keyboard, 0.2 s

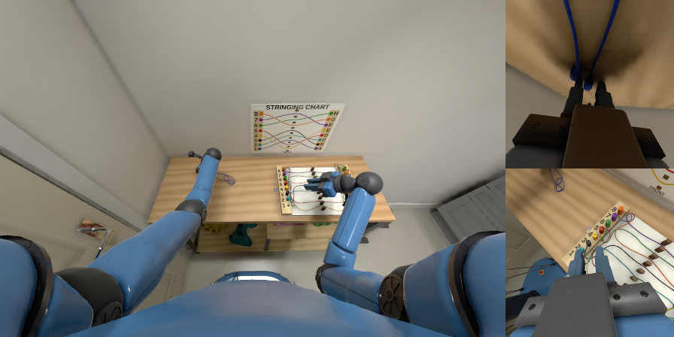R 239 610 379, -56 71 42, 60 0 80, 21. L -302 776 578, -52 82 23, -40 0 -92, 24. Base. Camera 1597, 0 80 61, 100 0 0

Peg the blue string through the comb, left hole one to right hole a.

L> d1 f1 s1 x24
